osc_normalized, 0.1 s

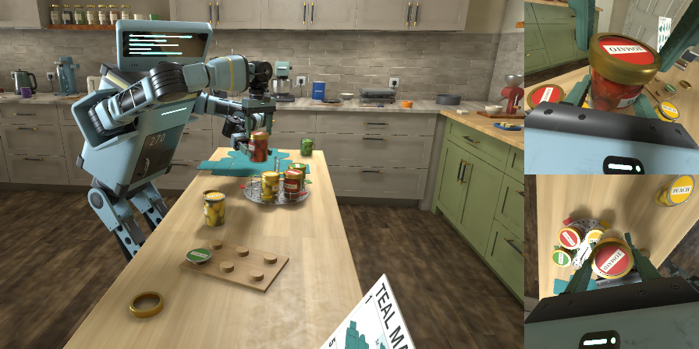R 549 -58 272, 0 0 -100, -61 -79 0, 71. L 556 -63 201, 79 -55 -27, -57 -82 0, 69. Base. Camera 1028 -1243 553, -35 88 -32, 93 37 1

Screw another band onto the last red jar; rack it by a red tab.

[-0.001, 0.000, -0.003, -0.001, -0.004, -0.308, -0.05, 0.000, 0.000, 0.000, 0.000, 0.000, 0.000, -0.16, 0.000, 0.000, 0.000]
